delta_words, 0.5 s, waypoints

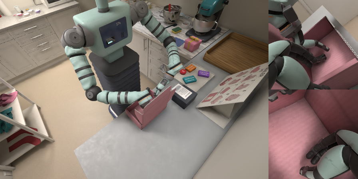R 27 757 399, -34 86 39, 71 51 -49, 15, tips 13 24 105, 17 53 105, 4 51 104. L 111 680 480, -15 99 -6, 61 14 78, 48, tips 12 -9 104, 17 -70 105, 3 -70 105. Base. Camera 1676, -6 79 60, 100 7 0

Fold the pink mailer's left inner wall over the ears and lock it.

R left 2 down 10 away 1 tipaway 1 tipleft 1 open 19t500500500i502514502m499524504 L left 2 up 8 near 1 tipaway 1 ccw 16 tipleft 15 open 1t500500500i500500500m500499500 B500500500
